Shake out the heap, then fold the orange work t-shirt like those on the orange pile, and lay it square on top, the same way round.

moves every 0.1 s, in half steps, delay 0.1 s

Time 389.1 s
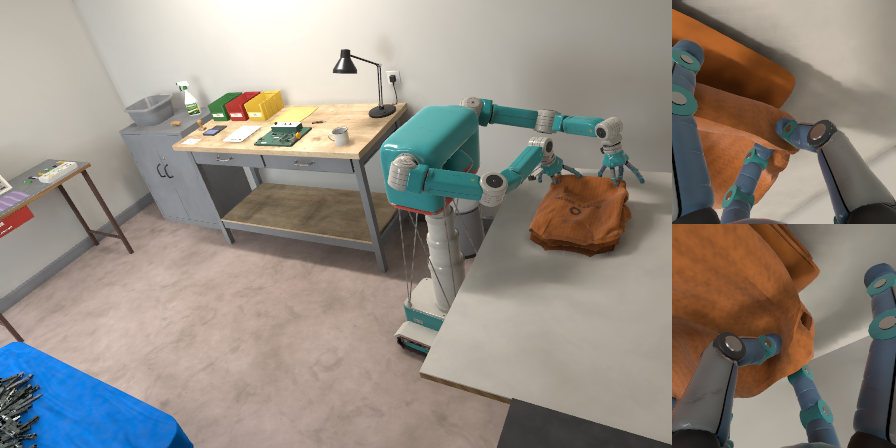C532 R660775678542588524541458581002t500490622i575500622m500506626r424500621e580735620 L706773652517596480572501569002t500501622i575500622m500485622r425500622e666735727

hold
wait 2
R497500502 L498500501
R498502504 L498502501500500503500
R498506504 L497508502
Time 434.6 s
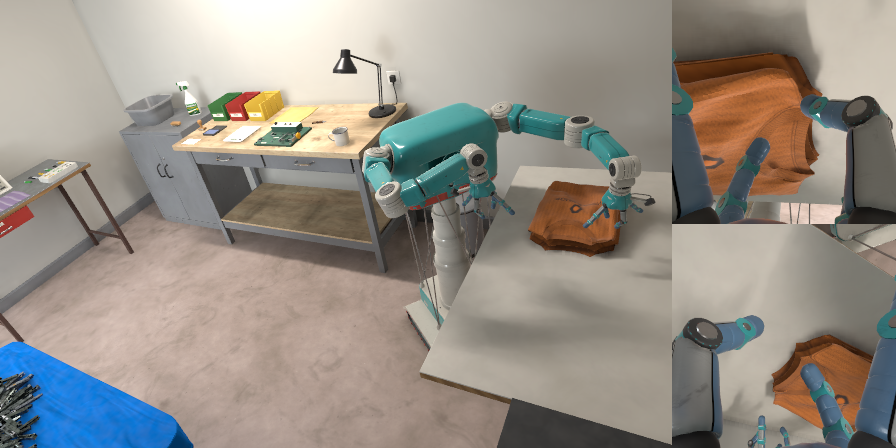C532 R572742600513599496574492567044t500471624i595500610m500529623r404500609e495709596 L669763585498599514513514402038t500526623i594500611m500474623r408500612e666713650

hold
hold
L500498503
hold
hold
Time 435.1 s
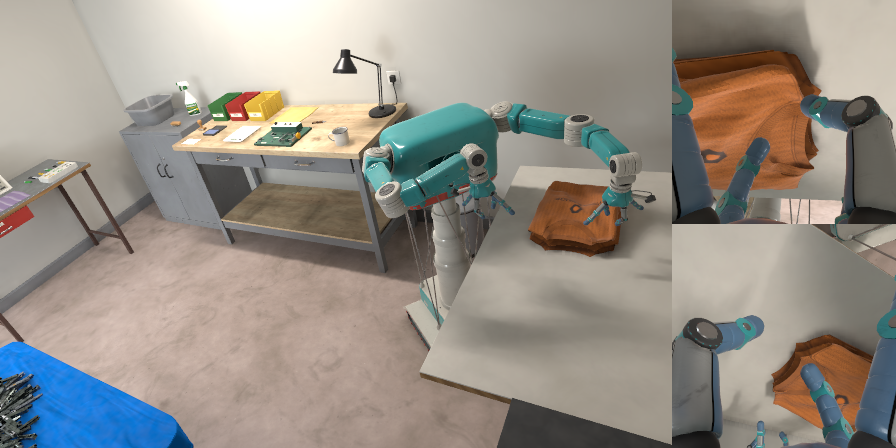C532 R572742600513599496574492567044t500471624i595500610m500529623r404500609e495709596 L669761585498599514513514402038t500526623i594500611m500474623r408500612e666711650

L514492517t500506500m500494500
L527490535500498497500t500515500m500485500
L535490544499496496500t500519500m500480500
L536492546499496496500
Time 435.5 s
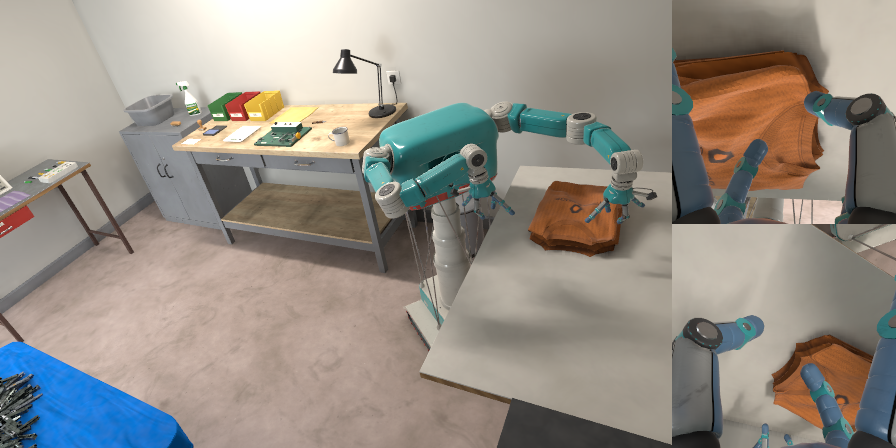C532 R572742600513599496574492567044t500471624i595500610m500529623r404500609e495709596 L673760590499599514515514402056t500536624i594500611m500466624r408500612e672711656

L536494543499498496500
L536496543501498494500
L537496544499496496500t500501500
L539498546498494494500
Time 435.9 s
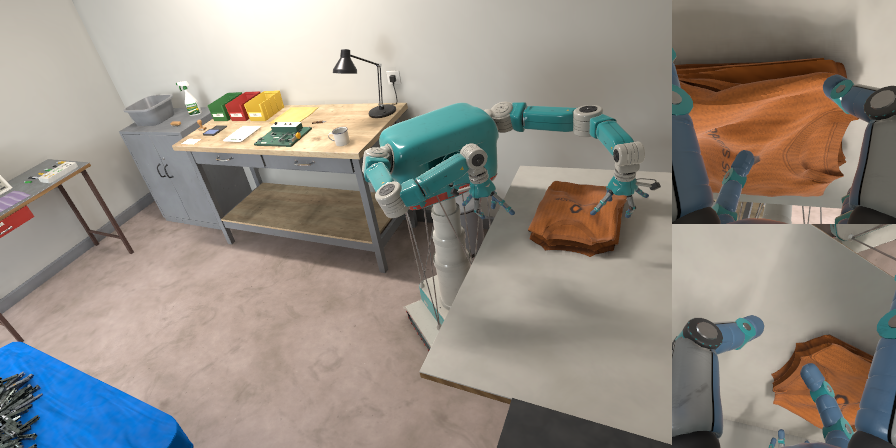C532 R572742600513599496574492567044t500471624i595500610m500529623r404500609e495709596 L681760599503599513517513402078t500546623i594500611m500454623r408500612e681710666

L540500545498494494500
L541502546495496494500
L541506546495496494500
L543506548498494494500
